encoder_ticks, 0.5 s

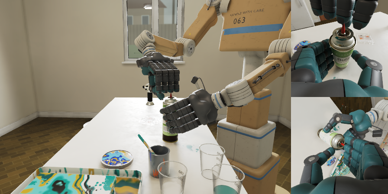R joints 40 10 61 48 -86 -71, 654 -77 208, 14 61 -78, 13 77 63, 29, tips 0 -29 180, 43 26 183, 14 26 183, -14 26 183, -43 26 183. L joints 36 2 37 73 -56 -5, 647 -27 104, 33 -82 -47, -93 -37 0, 59, tips 0 52 180, 43 -32 183, 14 -33 183, -14 -32 183, -43 -32 183. Torso joints 643. Camera 1227 492 365, -62 -75 -22, -77 64 -1
2508,2163,2746,2598,1073,1238,29,0,-29,180,43,26,183,14,26,183,-14,26,183,-43,26,183,2456,2068,2472,2883,1410,1989,59,0,52,180,43,-32,183,14,-33,183,-14,-32,183,-43,-32,183,643

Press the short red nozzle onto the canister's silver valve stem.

2509,2170,2779,2598,1046,1261,29,0,-29,180,43,26,184,14,25,183,-14,26,184,-43,26,184,2454,2068,2476,2883,1410,1988,44,0,36,178,43,-25,181,14,-25,181,-14,-25,181,-43,-25,181,643
